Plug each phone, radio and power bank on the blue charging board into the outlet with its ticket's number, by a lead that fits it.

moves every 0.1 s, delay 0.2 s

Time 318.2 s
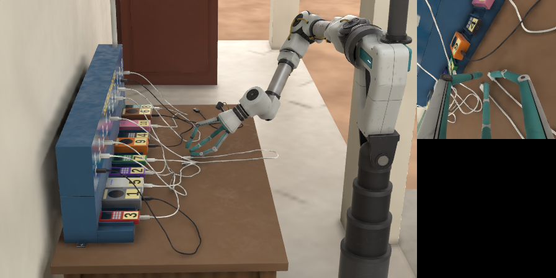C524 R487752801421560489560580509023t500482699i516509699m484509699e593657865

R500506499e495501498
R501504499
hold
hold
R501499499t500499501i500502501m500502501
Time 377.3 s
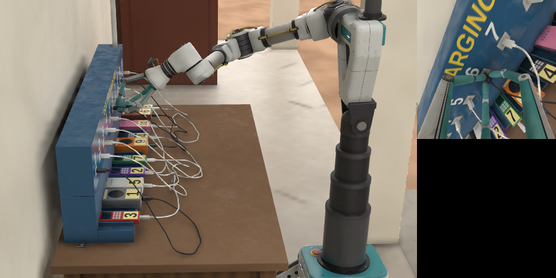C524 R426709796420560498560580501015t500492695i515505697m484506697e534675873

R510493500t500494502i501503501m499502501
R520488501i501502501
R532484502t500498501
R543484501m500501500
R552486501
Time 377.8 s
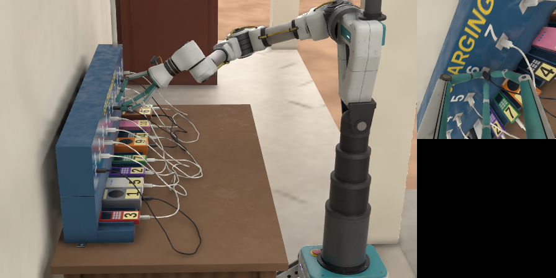C524 R430706797420560498560580501026t500481699i517510699m483509699e534675874

R558487501
R559484501
R557481501
R552479501
R544480501
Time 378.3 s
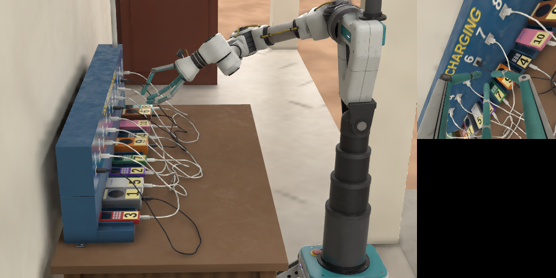C524 R453700797420560498560580501027t500480700i517510699m483510699e538676882

R535482500
R526486499
R515491499
hold
hold
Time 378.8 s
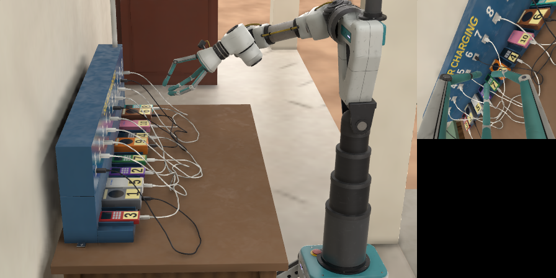C524 R470693798420560498560580501027t500480700i517510699m483510699e539675885

hold
hold
hold
R502500498
hold
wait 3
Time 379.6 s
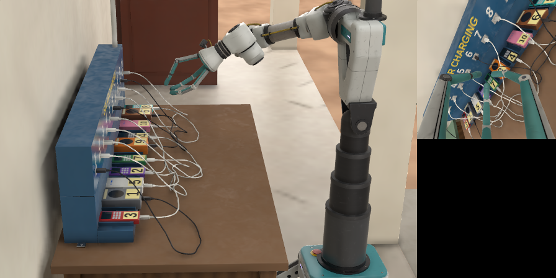C524 R470693798420560498560580501027t500480700i517510699m483510699e539675885

hold
hold
hold
hold
hold
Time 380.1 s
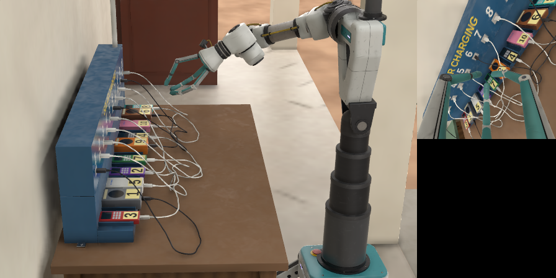C524 R470693798420560498560580501027t500480700i517510699m483510699e539675885

hold
hold
hold
hold
hold
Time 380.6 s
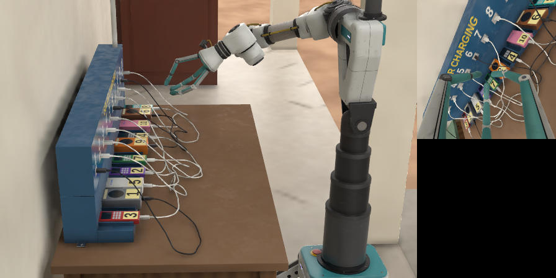C524 R470693798420560498560580501027t500480700i517510699m483510699e539675885

done
